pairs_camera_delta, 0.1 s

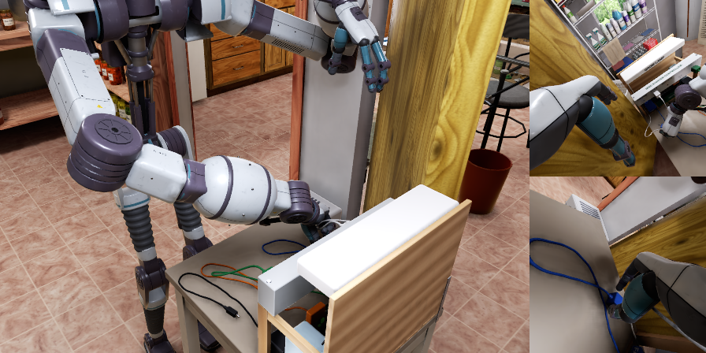R 172 191 1275, 40 83 39, 28 -51 81, 21, tips 22 29 153, 23 87 155, 9 54 93. L 217 -246 1132, 0 85 53, -60 -43 68, 119, tips 21 13 152, 30 -130 154, 6 -130 154. Camera 873, 0 -85 -53

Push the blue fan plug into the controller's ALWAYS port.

R: position x=+4 y=+9 z=+5 grip=-6 thumb thumb_x=+0 thumb_y=+4 thumb_z=+0 index index_x=+1 index_y=-5 index_z=+0 middle middle_x=+0 middle_y=+0 middle_z=+0 | L: position x=+0 y=+0 z=+0
